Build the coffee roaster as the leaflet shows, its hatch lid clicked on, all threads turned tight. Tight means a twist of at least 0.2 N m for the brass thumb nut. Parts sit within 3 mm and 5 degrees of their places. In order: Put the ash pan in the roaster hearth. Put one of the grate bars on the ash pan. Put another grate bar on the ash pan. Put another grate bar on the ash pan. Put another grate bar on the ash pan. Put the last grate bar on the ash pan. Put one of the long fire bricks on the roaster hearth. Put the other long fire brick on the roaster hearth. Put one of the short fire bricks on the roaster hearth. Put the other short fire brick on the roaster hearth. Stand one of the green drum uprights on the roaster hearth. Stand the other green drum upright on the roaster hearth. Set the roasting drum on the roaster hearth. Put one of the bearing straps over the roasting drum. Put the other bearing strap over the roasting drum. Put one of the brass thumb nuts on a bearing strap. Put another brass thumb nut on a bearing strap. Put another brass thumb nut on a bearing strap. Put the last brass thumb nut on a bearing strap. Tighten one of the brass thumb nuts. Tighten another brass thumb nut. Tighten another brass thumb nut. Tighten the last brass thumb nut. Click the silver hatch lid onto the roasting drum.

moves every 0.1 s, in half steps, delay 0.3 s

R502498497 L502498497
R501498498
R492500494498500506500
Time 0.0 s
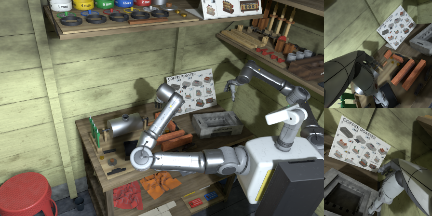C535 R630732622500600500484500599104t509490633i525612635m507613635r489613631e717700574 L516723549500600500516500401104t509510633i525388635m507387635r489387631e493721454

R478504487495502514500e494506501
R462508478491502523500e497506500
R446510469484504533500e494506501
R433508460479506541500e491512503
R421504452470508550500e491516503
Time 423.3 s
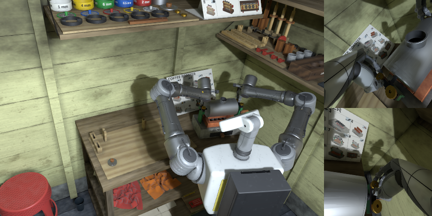C535 R653747632500600500525500597014t516534633i526568635m507560634r489546561e705688538 L583747615499600501488500401016t516466633i526433636m505435635r489453560e512679532

Rt499527489 Lt499472489
Rt499527489 Lt499472489
Rt499527489 L500496497501512498500t499472489i496520492
Rt499527489m501500500 L500496497500526500500t498472489
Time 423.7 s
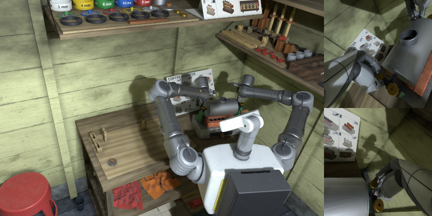C535 R653747632500600501536499593012t516535633i524568635m506558633r489546561e703688539 L583747615500600500478500403016t516466634i526432636m505435635r489453560e510679532

Rt499527489 L500496497500532500500t498472489m501511495e494508501
Rt498527489 L502496497501532498500t498472489i497521492m501509496
Rt498527489m499500500 L502496497501524498500t498472489m501506497
Rt498526489 Lt498472489
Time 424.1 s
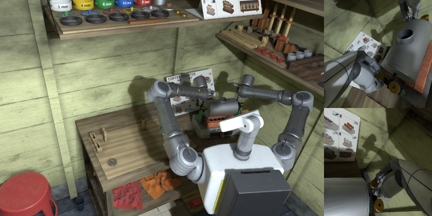C535 R653747632501600501536499593012t516535633i524568635m507558633r489546561e703688539 L583747615499600500466500406015t516466634i526432636m505438634r489453560e508680531

Rt498527489 Lt498472489m500504498
Rt498527489 Lt498472489i495521492
Rt498524491i498481493 Lt498474490i495519493m500503498
Rt499511497i500491498 Lt499488496i498509497m500501499
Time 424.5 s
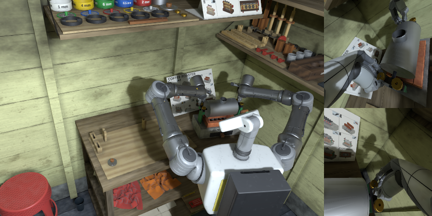C535 R653747632501600500536499593012t516535633i524568635m506558634r489546561e703688539 L582747615500600501454500411014t516466634i527433636m506439634r489453560e506681531

Rt500499500i500501500 Lt500501500i501500500m501500500
Rm500501500
Li501499500m500499500
Rt500501500i500501500m500502500 Lt500499500
Rt500500499i500502500m500503500 L502498494t500500499i500498499m500498499
Rt499496500i500506500m500508501r500499502 Lt499504499i500494499m500494499r500501502
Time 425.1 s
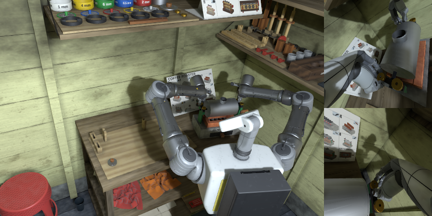C535 R653747632500600501536499593016t516532634i524570636m506559634r489546561e703688539 L583747615500600501454501411018t515469634i527432636m507438634r489453560e506681531

Rt499494500i500507500m500516501r500498505 Lt499507500i499493500m501489500r500502505
Rt499494500i501504500m501515501r500499506 Li499495500m501488500r500503507
Rt499496500m501508501r500499506 Lt500502501i499499500m501492501r500502507
Rt500500501i501498500m500501501r500499506 Lt500499500m500499501r500501506
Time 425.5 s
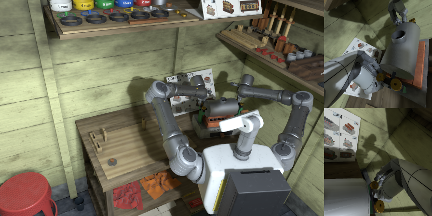C535 R652747632500600500536499593028t515527634i524575636m506568634r489545563e703688539 L583747615500600501454501411028t515472634i527426635m506430634r489454562e506681531

Rt500502501 Lt500498500
R498490496m500499500 L498488496500498500500
R499480494500498500500t500502500 L499474494500492500500t500499500m500501500
R501478491500488500500 L500474490500474500500r500500501
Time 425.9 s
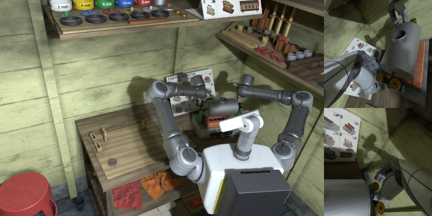C535 R652747632500600500536500593034t514525634i526575636m507575636r489543570e702688539 L583747615500600501454500411034t514474634i526425635m507424635r489457570e506681531

R502482487500476500500 L501482484500452500500
R503486482500466500500e523494484 L504490481500440500500e536472501
R502490480500460500500 L505496479500438500500e545474505
R503494478499456502500 L502496480499436502500e551480507
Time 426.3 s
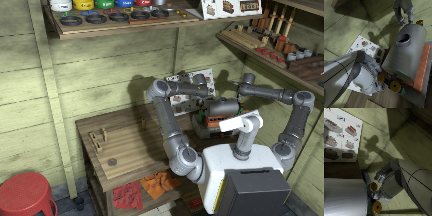C535 R652743631500600500527500596032t515527635i526575636m507575635r489543571e705687537 L583742613500600500472500404032t515474634i526425635m507425635r489457571e508677530

R503496478499456502500 L502498480499436502500e558486508
R502496480500456500500 L503498482500436500500e562488509
R502498480500456500500 L501498481502436501500
R502498477500456500500 L502498480499436502500
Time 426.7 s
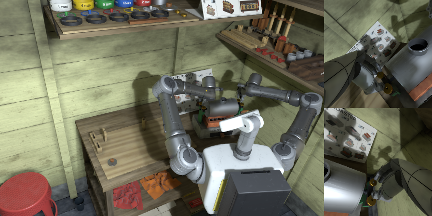C535 R653742627500600500499500600032t515527635i526575636m507575635r489543571e710686533 L584742610500600500514500401032t515474634i526425635m507425635r489457571e515672530

R502498477500456500500 L502500480499436502500
R502498480499456502500 L502500480499436502500e572504509
R501496481499458502500 L502498480499436502500e573508507
R501498481500462500500 L504498481499442502500e566514507
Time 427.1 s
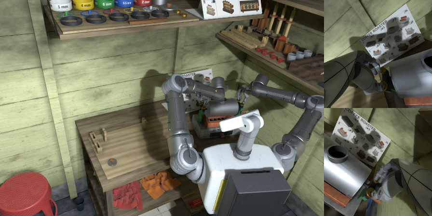C535 R654742622501600500462500593032t515527635i526575636m507575635r489543571e717687527 L585742606501600500563500422032t515474634i526425635m507425635r489457571e530670532

R500498483500468500500 L501502484499450502500e556518507
R499498487500478500500 L501500488499468502500
L499500492500486500500
hold
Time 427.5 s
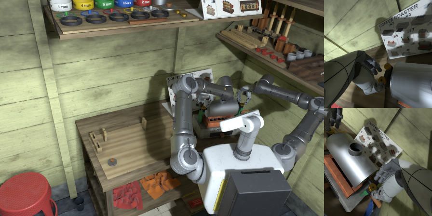C535 R655742619500600500438500578032t515527635i526575636m507575635r489543571e719688526 L586742602500600500590500456032t515474634i526425635m507425635r489457571e543670533

L497498498
hold
hold
R500504497m500499500 L500504497t500499500m500501500
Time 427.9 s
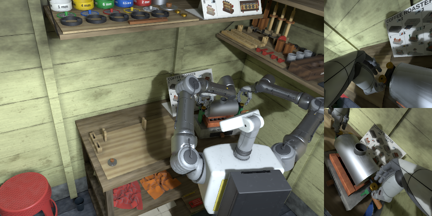C535 R655742618500600500434500576032t515527635i526575636m507575635r489543571e720688525 L586742602500600501592500462032t515474634i526425635m507425635r489457571e544671533

R498508499 L500510497
R498510499 L498512499
R498510499 L497512498
R498508496 L498510496
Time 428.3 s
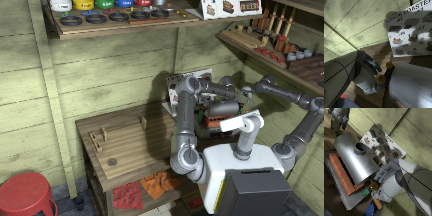C535 R655744619500600500435500576032t515527635i526575636m507574635r489543571e720689526 L586743602500600500592500462031t515473634i526425635m507426635r489457571e545672533

R498506496 L498506496
hold
hold
hold
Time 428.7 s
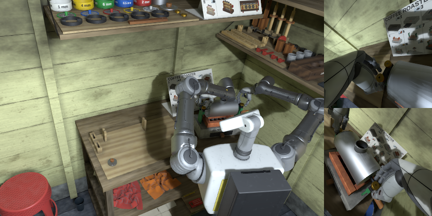C535 R655746619500600500435500576031t515527635i526575636m507574635r489543571e720690526 L586746602500600500592500462031t515473634i526425635m507426635r489457571e545673534

hold
hold
R495496497
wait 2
R498496496
hold
Rt500503500i500498500m500498500 Lt500499500i500502500m500502500
